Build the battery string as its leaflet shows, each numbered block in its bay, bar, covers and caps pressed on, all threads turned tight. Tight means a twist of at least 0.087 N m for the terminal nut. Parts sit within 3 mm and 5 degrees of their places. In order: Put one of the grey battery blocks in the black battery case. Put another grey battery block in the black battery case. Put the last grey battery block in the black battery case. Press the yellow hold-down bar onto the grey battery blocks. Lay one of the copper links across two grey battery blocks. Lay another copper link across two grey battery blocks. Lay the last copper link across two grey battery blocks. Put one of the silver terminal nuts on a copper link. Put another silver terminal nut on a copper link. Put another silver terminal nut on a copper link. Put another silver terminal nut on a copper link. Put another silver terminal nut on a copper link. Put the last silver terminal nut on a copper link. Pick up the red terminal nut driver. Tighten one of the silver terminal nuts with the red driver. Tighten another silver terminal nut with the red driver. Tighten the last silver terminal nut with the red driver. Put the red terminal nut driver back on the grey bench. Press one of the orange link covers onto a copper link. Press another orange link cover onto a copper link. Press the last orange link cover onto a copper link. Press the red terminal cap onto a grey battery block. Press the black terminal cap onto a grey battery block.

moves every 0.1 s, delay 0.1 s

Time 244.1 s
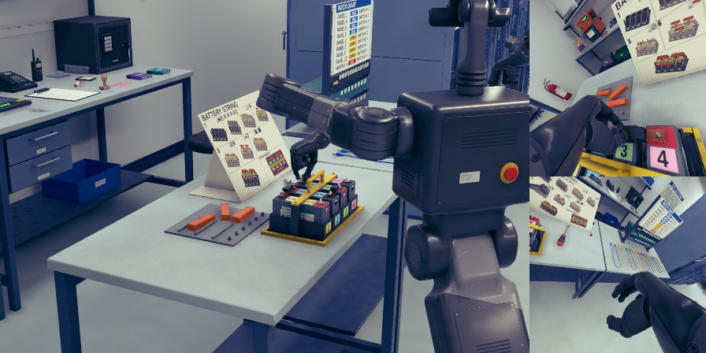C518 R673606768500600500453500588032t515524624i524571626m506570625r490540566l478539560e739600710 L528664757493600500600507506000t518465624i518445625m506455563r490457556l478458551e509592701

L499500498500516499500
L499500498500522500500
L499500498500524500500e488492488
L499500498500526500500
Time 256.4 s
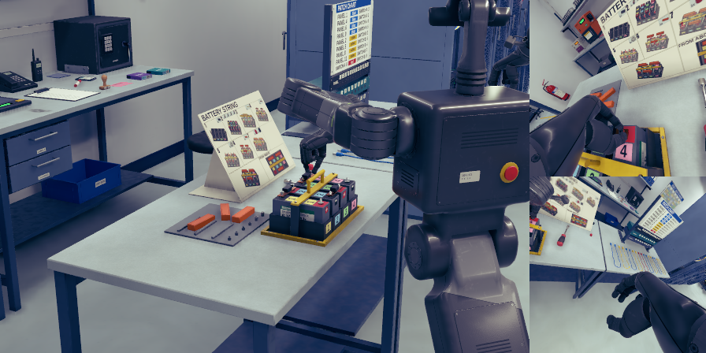C518 R673606768500600500453500588032t515524624i524571626m506570625r490540566l478539560e739600709 L536664772493600500600507506000t516465624i516445626m506455563r490457556l478458551e522597710

hold
hold
hold
L500500499
hold
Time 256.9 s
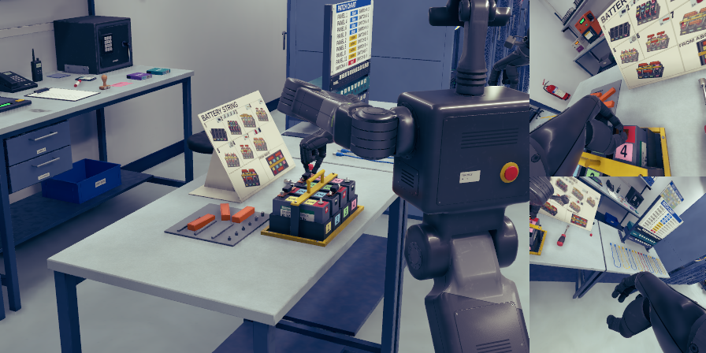C518 R673606768500600500453500588032t515524624i524571626m506570625r490540566l478539560e739600709 L535664772493600500600507506000t516465624i516445626m506455563r490457556l478458551e522597710

hold
hold
L500500499500508500500t501483494
L500501499500516500500
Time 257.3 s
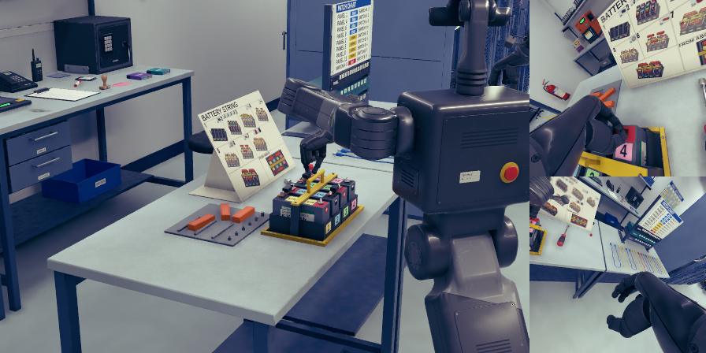C518 R673606768500600500453500588032t515524624i524571626m506570625r490540566l478539560e739600709 L536664772493600500600507505000t516464624i516445626m506455563r490457556l478458551e523597710

L499501499500522500500
L499501499500525500500
L499501498500526500500e482492488
L500500499500524500500
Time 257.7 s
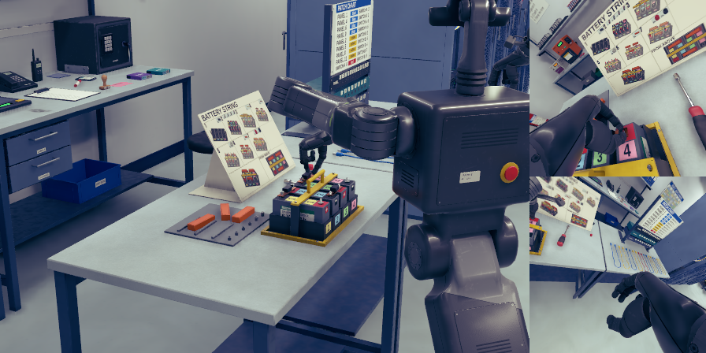C518 R673606768500600500453500588032t515524624i524571626m506570625r490540566l478539560e739600709 L536664772493600502596507472000t515464624i516445626m506455563r490457556l478458551e516595706

L500500499500515500500
L500500499500506500500
hold
hold
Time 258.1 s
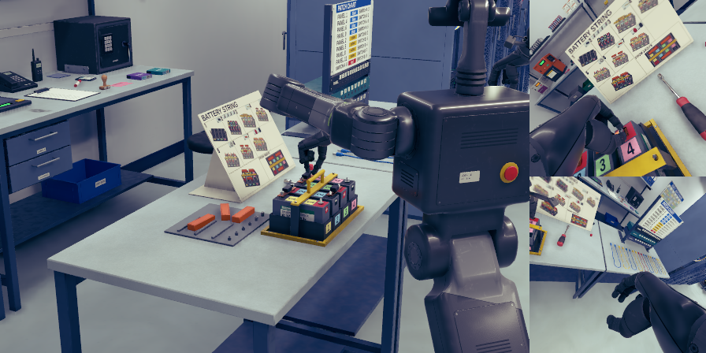C518 R673606768500600500453500588032t515524624i524571626m506570625r490540566l478539560e739599709 L536664772493600503589508455000t515464624i516445626m506455563r490457556l478458551e512593703

L499500499500508499500
L499501499500515499500
L499501498500518500500
L499501499500517500500e489495490
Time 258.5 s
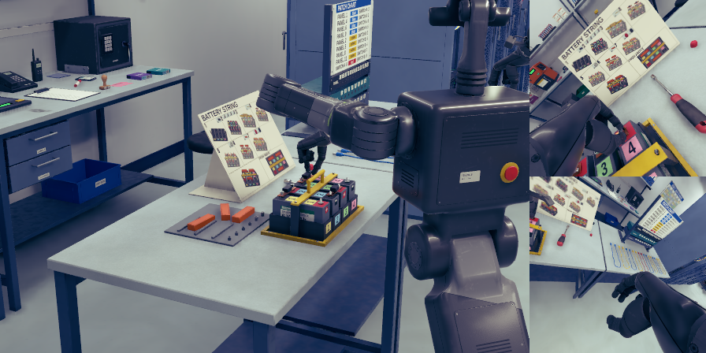C518 R673606768500600500453500588032t515524624i524571626m506570625r490540566l478539560e739599709 L536664772494600504582507443000t515464624i516445626m506455563r490457556l478458551e509592701

L499501499500517500500
L500501499500516500500
L499501499500510499500
hold
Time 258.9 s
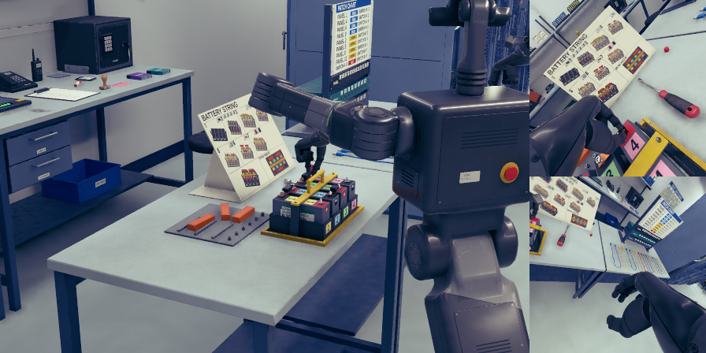C518 R673606768500600500453500588032t515524624i524571626m506570625r490540566l478539560e739600709 L536664772495600505567507426000t515464624i516445626m506455563r490457556l478458551e504591697

hold
Lt501488496i502515494
Lt501496499i501505499
Lt500501500i500499500
Lt500501500i500499500
Lt500502500i500498500
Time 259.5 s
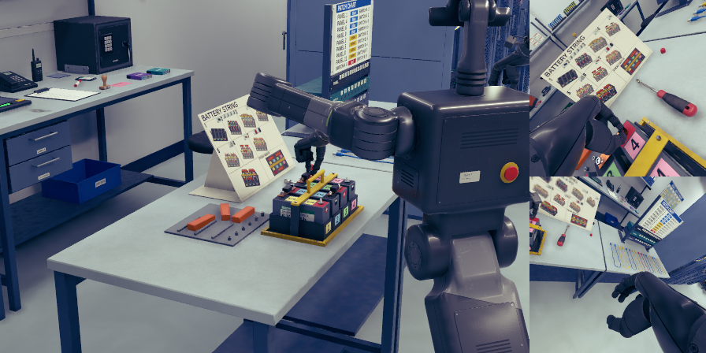C518 R673606768500600500453500588032t515524624i524571626m506570625r490540566l478539560e739600709 L536664772496600505566507425001t515465624i516444627m506455563r490457556l478458551e503591696

Lt501502500i500498500
Lt500505500i499493499m500500502r500501501l500501501
Lt500506500i499492499m500499504r500501502
Lt500504500i499492499m500501506r500502506l501502505
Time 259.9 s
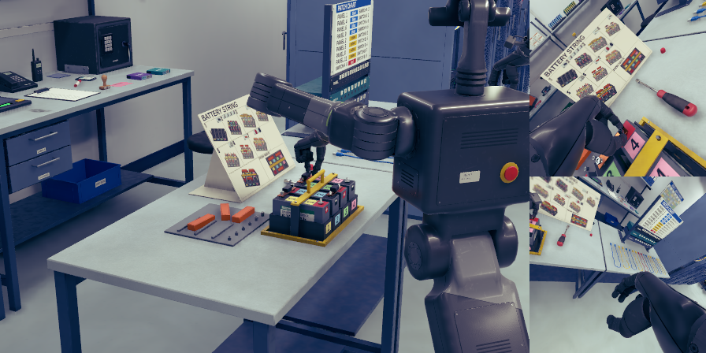C518 R673606768500600500453500588032t515524624i524571626m506570625r490540566l478539560e739600709 L536665772496600505566507425004t515468624i516442626m506455563r490457556l478459551e503591696

Lt501500500i499497500m500503506r500501504l501501503
Lt500497500i500501500m500502505r500502506l501501503
Lm500501504r500501505l500501504
L500497499i500502500
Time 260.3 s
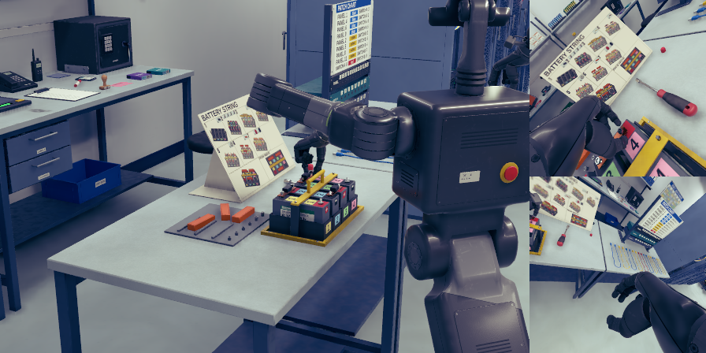C518 R673606768500600500453500588032t515524624i524571626m506570625r490540566l478539560e739600709 L536665772496600505566507425009t515471624i515435625m507457571r490459561l479460555e503591696

L500487499m500500502l500500503
L498476497i500501500m500499502r500500501
L490472491
L480477483500502500500e483485478
